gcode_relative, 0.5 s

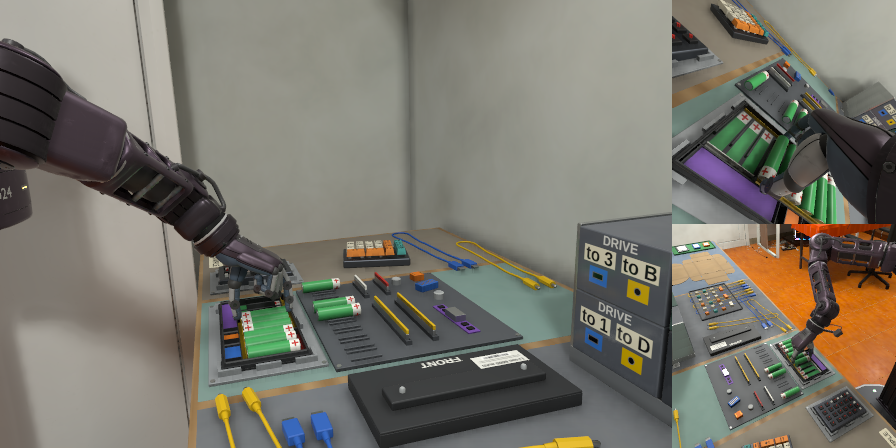R 486 -126 23, 1 0 -100, 99 11 1, 42, tips 12 3 105, 12 76 105, 5 38 53, -9 35 47, -18 35 43. Base. Camera 512 -794 290, 12 97 -22, 99 -14 -5

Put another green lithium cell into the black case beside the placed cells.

G91 G1 X20.3 Y-1.8 Z21.3 A0.0 B0.0 C0.0 S48.9
M100 (thumb) -0.1 -9.0 -0.1
M100 (index) 0.1 8.3 -0.3
M100 (middle) 0.0 -0.5 2.0
M100 (ring) 0.1 -0.1 1.6
M100 (little) -0.5 0.9 0.4
